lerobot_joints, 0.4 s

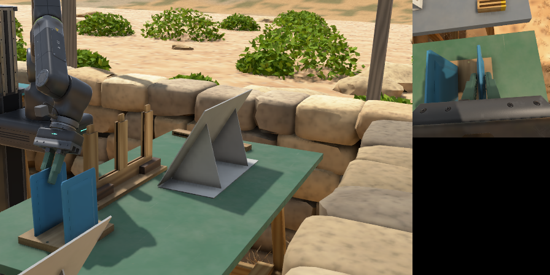R joints 48 52 77 140 -31 -107, 462 -482 146, 4 -53 -85, -100 -1 -4, 16. Torso joints 529. Base. Camera 1304 -1474 615, -38 88 -27, 91 41 4
{"j1.pos": 48.1, "j2.pos": 52.0, "j3.pos": 76.8, "j4.pos": 140.3, "j5.pos": -30.6, "j6.pos": -106.8, "grip.pos": 14, "t1.pos": 529.1, "forward.pos": 0.0, "left.pos": 0.0, "turn_left.pos": 0.0}

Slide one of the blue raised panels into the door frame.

{"j1.pos": 48.2, "j2.pos": 51.4, "j3.pos": 77.0, "j4.pos": 140.9, "j5.pos": -30.9, "j6.pos": -107.4, "grip.pos": 0, "t1.pos": 529.2, "forward.pos": -0.1, "left.pos": 0.0, "turn_left.pos": 0.0}
